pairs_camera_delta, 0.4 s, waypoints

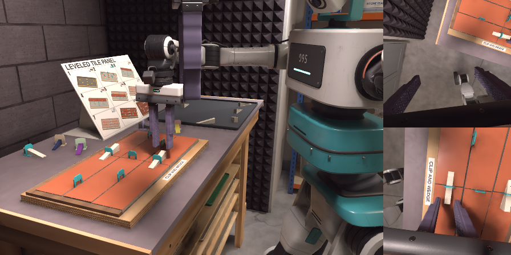R -81 44 849, 0 95 30, -93 -11 36, 32. L -5 -73 503, 0 95 31, -8 -31 95, 128. Base. Camera 1277, -1 -95 -31

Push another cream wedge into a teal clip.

R: position x=+56 y=-57 z=+137 rotation rx=+0.3 ry=+18.9 rz=+6.1 grip=+7 | L: position x=+0 y=+0 z=+0 | base forward=+0 left=+0 turn_left=+0.0
